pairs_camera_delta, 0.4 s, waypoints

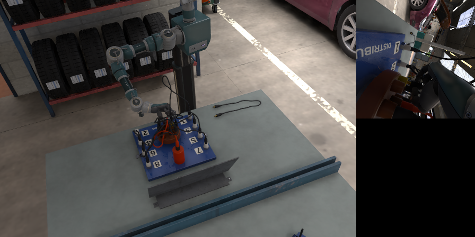R -29 10 1735, 65 71 -26, 74 -54 40, 3, tips 17 34 106, 19 58 108, 7 45 63, -10 42 56, -22 42 51. Base. Camera 1283, -9 -73 -68

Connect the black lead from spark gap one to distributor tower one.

position x=-3 y=+11 z=+7 grip=-3 thumb thumb_x=+3 thumb_y=+16 thumb_z=-9 index index_x=+2 index_y=-17 index_z=-11 middle middle_x=+0 middle_y=+0 middle_z=+0 ring ring_x=+0 ring_y=+0 ring_z=+0 little little_x=+0 little_y=+0 little_z=+1
